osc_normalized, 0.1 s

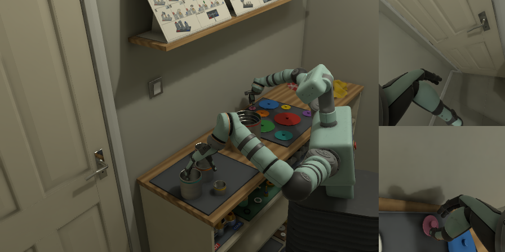R 513 -700 45, 0 0 -100, 41 -91 0, 33, tips 12 17 104, 20 62 106, 5 63 105. L 472 465 365, 0 0 -100, -80 -61 0, 81, tips 13 10 103, 18 -89 104, 3 -90 105. Base. Camera 119 1462 1168, 31 -81 -50, -94 -33 -6

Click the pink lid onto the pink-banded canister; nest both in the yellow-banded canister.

[-0.002, 0.002, -0.020, 0.000, 0.000, 0.000, 0.44, 0.000, 0.000, 0.000, 0.000, 0.000, 0.000, 0.000, 0.000, 0.000, 0.000, 0.000, 0.000, 0.000, 0.000, 0.000, -1.00, 0.000, 0.000, 0.000, 0.000, 0.000, 0.000, 0.000, 0.000, 0.000, 0.000, 0.000, 0.000]
